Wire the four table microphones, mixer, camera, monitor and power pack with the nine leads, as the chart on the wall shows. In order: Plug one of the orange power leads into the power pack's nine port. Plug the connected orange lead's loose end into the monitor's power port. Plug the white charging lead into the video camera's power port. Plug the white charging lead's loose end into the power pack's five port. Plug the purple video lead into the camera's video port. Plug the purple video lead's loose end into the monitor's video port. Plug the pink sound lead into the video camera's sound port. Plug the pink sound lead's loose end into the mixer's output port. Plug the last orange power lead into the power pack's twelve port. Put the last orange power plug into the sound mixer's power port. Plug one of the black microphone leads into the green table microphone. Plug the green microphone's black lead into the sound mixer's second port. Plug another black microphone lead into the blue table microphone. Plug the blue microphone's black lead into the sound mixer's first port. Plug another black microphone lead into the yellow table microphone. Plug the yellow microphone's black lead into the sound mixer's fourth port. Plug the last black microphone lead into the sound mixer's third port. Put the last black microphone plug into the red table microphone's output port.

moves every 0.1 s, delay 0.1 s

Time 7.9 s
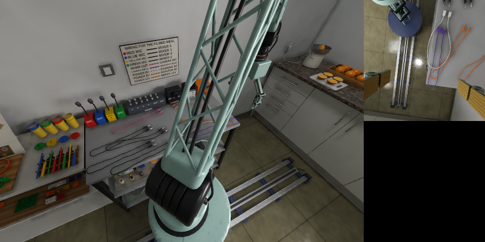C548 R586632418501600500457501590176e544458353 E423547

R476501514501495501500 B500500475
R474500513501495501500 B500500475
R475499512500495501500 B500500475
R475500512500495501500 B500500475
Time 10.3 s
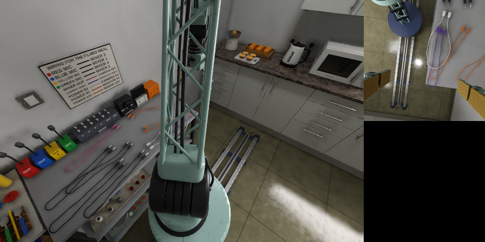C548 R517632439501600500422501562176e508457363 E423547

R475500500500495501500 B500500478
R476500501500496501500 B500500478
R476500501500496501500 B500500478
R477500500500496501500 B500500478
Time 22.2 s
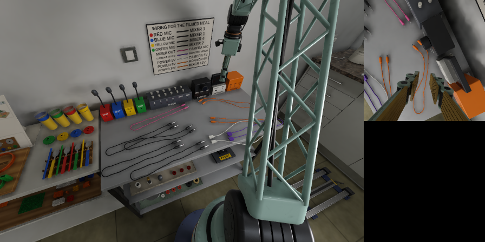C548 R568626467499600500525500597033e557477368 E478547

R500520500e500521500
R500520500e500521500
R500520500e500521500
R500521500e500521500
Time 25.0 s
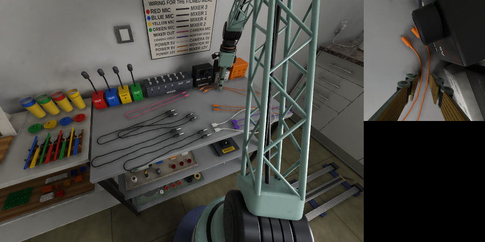C548 R567644469500600500517500598033e557486377 E478547

hold
hold
R500503500
hold
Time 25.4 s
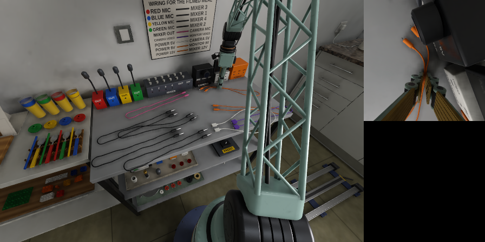C548 R567645469500600500518500598007e557487378 E478547

hold
hold
R501500496500498500500
R502497492500496500500
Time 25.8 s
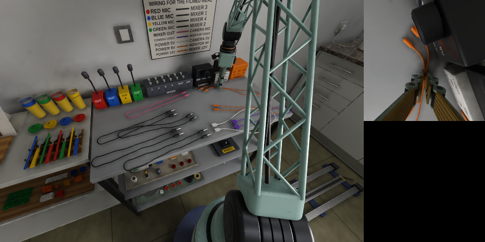C548 R567645469500600500518500598006e557487378 E478547

R504494488500495500500
R505493484500493500500
R507494479500491500500
R508497475499490500500
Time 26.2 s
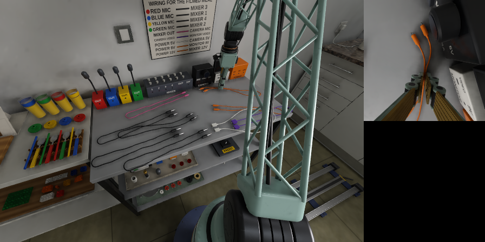C548 R569643464500600501509499600006e558483373 E478547

R507501475499490500500
R507503477499491500500
R506504483499493500500
R504504489499495500500
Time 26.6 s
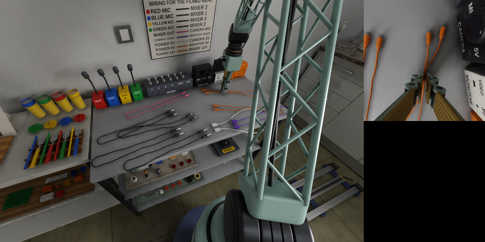C548 R572643454500600501495499600006e560477368 E478547

R501503495499497500500
R500501498
hold
hold
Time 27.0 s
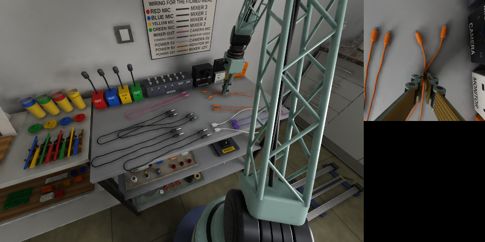C548 R573644450500600501490499600006e560477367 E478547

hold
hold
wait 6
R500500500500500500514
hold
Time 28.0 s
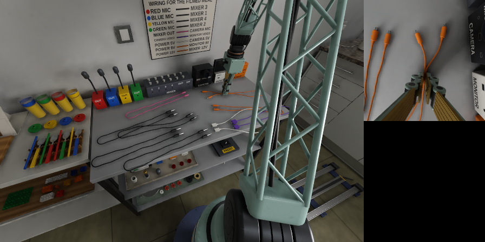C548 R573644450500600500490500600006e560477367 E478547

hold
hold
hold
hold
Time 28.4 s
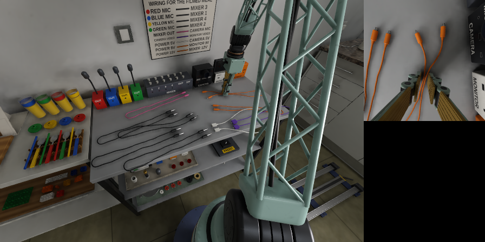C548 R573644450500600500490500600020e560477367 E478547

R500497500
R500490500
R497482500500499500500
R490476501
R480476502500498500500
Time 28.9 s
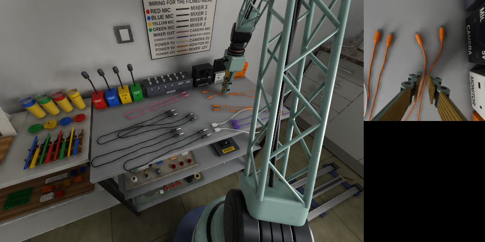C548 R572640450500600501490499599020e560475364 E478547

R468479503501497501500
R459484503501497501500
R456486504501497501500
R458487504502497502500
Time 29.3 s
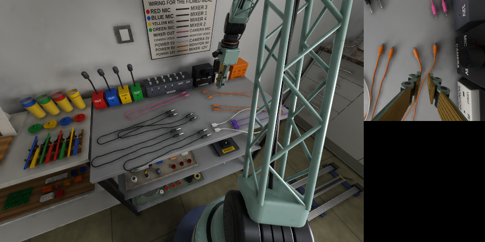C548 R559630452499600502486498599020e553470360 E478547

R462490503502497502500
R468492503501498502500
R476494503500498502500
R485495501
